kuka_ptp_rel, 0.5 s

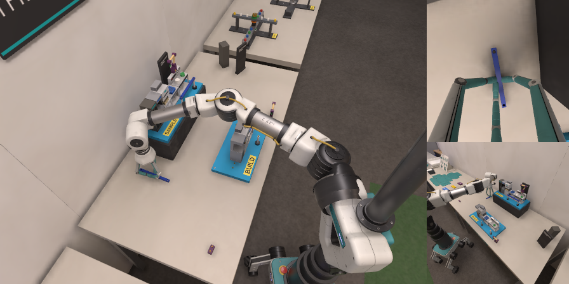R joints 102 45 -111 53 -77 79 -17, 689 -390 11, 0 0 -100, -92 -39 1, 6, tips 0 -8 197, 9 10 198, -6 -2 196. Torso joints 279. Base. Camera 412 250 1084, 0 -60 -80, -100 4 -3

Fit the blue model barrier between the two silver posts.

PTP_REL {A1 1.31, A2 0.14, A3 0.20, A4 0.38, A5 -0.07, A6 1.36, A7 0.23}
GRIP(15.6)
SET_thumb({thumb_x 0.0, thumb_y 1.1, thumb_z -1.0})
SET_index({index_x 2.6, index_y -1.2, index_z -0.1})
SET_middle({middle_x 0.9, middle_y 1.6, middle_z -1.0})
